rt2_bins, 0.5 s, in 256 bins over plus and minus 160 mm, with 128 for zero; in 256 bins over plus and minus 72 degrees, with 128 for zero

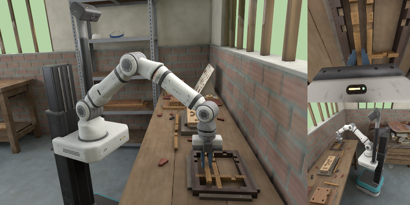R 710 -45 54, 0 0 -100, 93 37 0, 15. Base. Camera 934 -837 554, -48 83 -28, 87 48 -5

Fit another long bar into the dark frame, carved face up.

0 128 128 127 128 128 128 255 128 128 128
